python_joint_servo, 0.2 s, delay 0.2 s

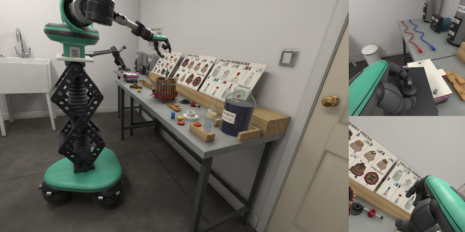R joints 33 87 -40 140 18 -53 78, 466 -257 1147, 51 0 -86, 86 0 51, 32, tips 15 14 124, 15 79 125, 6 44 74, -10 40 66, -22 39 59. L joints -8 33 23 100 0 -67 96, 434 591 953, 56 4 -83, 6 -100 0, 26, tips 16 -27 124, 23 -68 125, 5 -68 124, -10 -43 56, -22 -42 51. Torso joints 378. Base. Camera -77 -1330 1184, 49 80 -35, 87 -49 10
right.servo_j([0.571, 1.525, -0.698, 2.443, 0.307, -0.932, 1.353])
right.gripper.move(0.032)
right.move_thumb(0.015, 0.014, 0.124)
right.move_index(0.015, 0.079, 0.125)
right.move_middle(0.006, 0.044, 0.074)
right.move_ring(-0.010, 0.040, 0.066)
right.move_little(-0.022, 0.039, 0.059)
left.servo_j([-0.140, 0.574, 0.393, 1.749, -0.001, -1.162, 1.677])
left.gripper.move(0.026)
left.move_thumb(0.016, -0.027, 0.124)
left.move_index(0.023, -0.068, 0.125)
left.move_middle(0.005, -0.068, 0.124)
left.move_ring(-0.010, -0.043, 0.056)
left.move_little(-0.022, -0.042, 0.051)
torso.move(0.378)
base.move(0.000, 0.000, 0.000)

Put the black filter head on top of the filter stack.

right.servo_j([0.569, 1.530, -0.699, 2.444, 0.305, -0.928, 1.357])
right.move_index(0.015, 0.080, 0.125)
right.move_little(-0.021, 0.039, 0.059)
left.servo_j([-0.016, 0.594, 0.407, 1.543, -0.094, -1.176, 1.756])
left.gripper.move(0.011)
left.move_thumb(0.020, -0.062, 0.109)
left.move_index(0.022, -0.048, 0.118)
left.move_middle(0.005, -0.052, 0.117)
left.move_ring(-0.011, -0.043, 0.056)
left.move_little(-0.022, -0.042, 0.050)
